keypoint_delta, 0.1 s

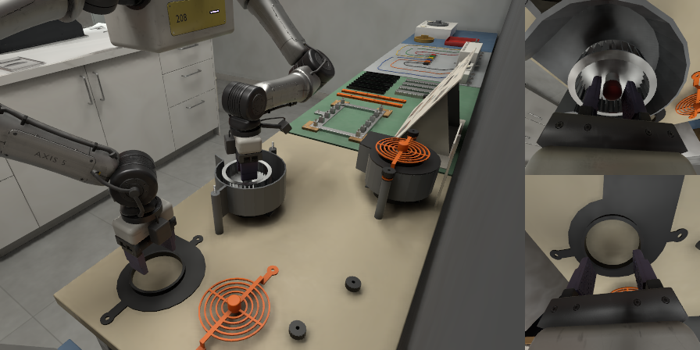R -215 473 458, -1 100 0, 54 1 84, 60. L -42 427 681, -1 100 0, 25 0 -97, 34. Base. Camera 535, -1 54 84, 100 1 0

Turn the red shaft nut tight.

L500500500491500532508500466 B500500500
